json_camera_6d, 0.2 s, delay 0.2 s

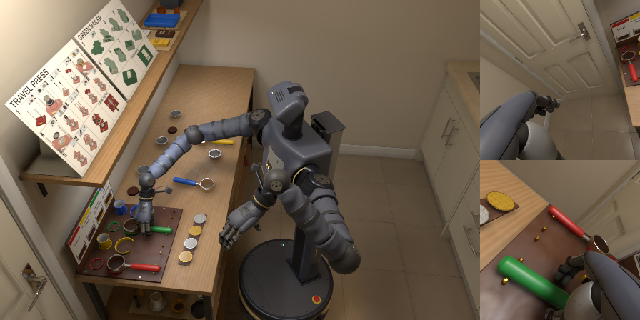R -407 308 1782, 1 75 66, -14 66 -74, 44, tips 15 17 125, 24 77 125, 6 76 125, -10 40 66, -22 40 58. L 2 224 1191, 1 75 66, 92 -27 29, 96, tips 15 12 123, 21 -106 124, 4 -106 125, -13 -107 122, -28 -104 102. Base. Camera 1440, -1 -75 -66
{"right": {"position": [-0.407, 0.308, 1.782], "rotation": [0.990, 0.085, -0.108, -0.137, 0.657, -0.741], "gripper": 0.044, "thumb": [0.015, 0.017, 0.125], "index": [0.024, 0.077, 0.125], "middle": [0.006, 0.076, 0.125], "ring": [-0.010, 0.040, 0.066], "little": [-0.022, 0.040, 0.058]}, "left": {"position": [0.002, 0.224, 1.191], "rotation": [-0.396, -0.605, 0.691, 0.918, -0.269, 0.291], "gripper": 0.096, "thumb": [0.015, 0.012, 0.123], "index": [0.021, -0.106, 0.124], "middle": [0.004, -0.106, 0.125], "ring": [-0.013, -0.107, 0.122], "little": [-0.028, -0.104, 0.102]}, "base": [0.000, 0.000, 0.000]}

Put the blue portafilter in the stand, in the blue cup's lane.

{"right": {"position": [-0.383, 0.259, 1.768], "rotation": [0.987, 0.101, -0.125, -0.161, 0.654, -0.739], "gripper": 0.044, "thumb": [0.015, 0.018, 0.125], "index": [0.024, 0.077, 0.125], "middle": [0.006, 0.076, 0.125], "ring": [-0.010, 0.040, 0.066], "little": [-0.021, 0.039, 0.060]}, "left": {"position": [0.002, 0.223, 1.191], "rotation": [-0.396, -0.605, 0.691, 0.918, -0.268, 0.291], "gripper": 0.096, "thumb": [0.015, 0.012, 0.123], "index": [0.021, -0.106, 0.124], "middle": [0.004, -0.106, 0.125], "ring": [-0.013, -0.107, 0.122], "little": [-0.028, -0.104, 0.102]}, "base": [0.000, 0.000, 0.000]}
